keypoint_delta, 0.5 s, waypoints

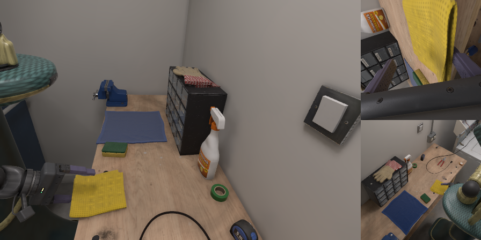R -250 489 400, 75 50 44, -43 87 -25, 96. Camera 1419, 5 49 87, 99 -11 0

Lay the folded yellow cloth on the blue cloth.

R499501500480541489521457512
